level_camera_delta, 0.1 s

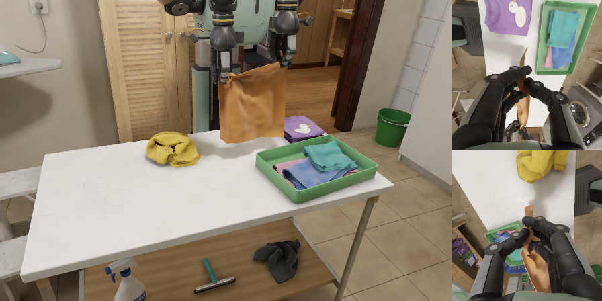R 3 306 923, 3 100 -9, -16 9 98, 0, tips 0 -3 142, 23 2 144, 0 13 148, -23 2 145. L 187 272 999, 3 99 -10, 41 -10 -91, 0, tips 0 3 143, 23 -1 144, 0 -13 149, -23 -1 144. Base. Camera 1374, 2 51 86, 100 -3 0

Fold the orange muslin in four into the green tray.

R500500500t500507497i500500500m500489496r500499499 L500500500500500500500t500492496i500499500m500514495r500500500 B500500500
